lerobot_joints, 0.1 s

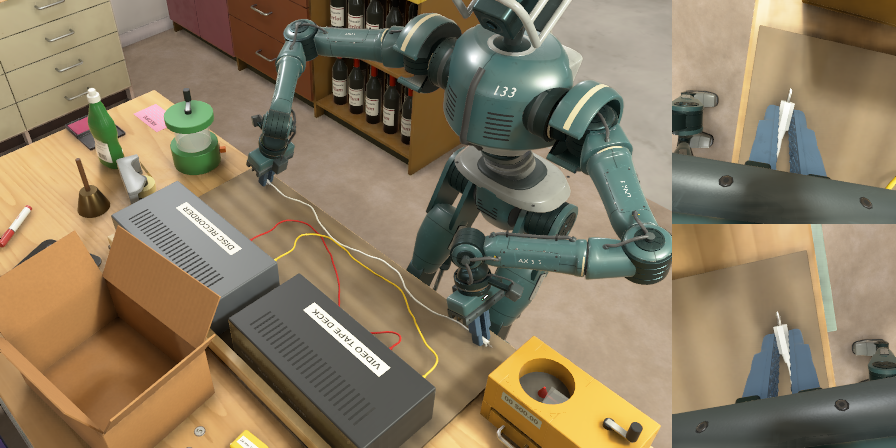R joints 78 68 -90 108 -113 93 -50, 418 -397 25, 0 -33 -94, -100 -3 1, 11. L joints 77 54 -90 111 70 -97 146, 419 287 24, 1 29 -96, 100 -3 0, 11. Torso joints 410. Base. Camera 1202 750 1133, -49 -55 -68, -74 68 -2
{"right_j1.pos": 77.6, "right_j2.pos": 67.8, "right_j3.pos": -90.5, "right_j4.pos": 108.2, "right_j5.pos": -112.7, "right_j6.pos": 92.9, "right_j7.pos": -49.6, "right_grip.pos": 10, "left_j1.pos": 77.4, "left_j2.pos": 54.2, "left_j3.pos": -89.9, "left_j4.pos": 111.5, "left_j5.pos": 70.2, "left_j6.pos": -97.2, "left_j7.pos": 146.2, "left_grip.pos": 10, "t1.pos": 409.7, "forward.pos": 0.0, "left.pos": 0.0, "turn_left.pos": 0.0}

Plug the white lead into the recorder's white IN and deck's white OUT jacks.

{"right_j1.pos": 81.7, "right_j2.pos": 68.9, "right_j3.pos": -91.5, "right_j4.pos": 111.3, "right_j5.pos": -111.8, "right_j6.pos": 93.7, "right_j7.pos": -55.3, "right_grip.pos": 0, "left_j1.pos": 80.8, "left_j2.pos": 55.3, "left_j3.pos": -91.5, "left_j4.pos": 114.1, "left_j5.pos": 70.9, "left_j6.pos": -96.8, "left_j7.pos": 140.7, "left_grip.pos": 0, "t1.pos": 409.5, "forward.pos": 0.0, "left.pos": 0.0, "turn_left.pos": 0.0}
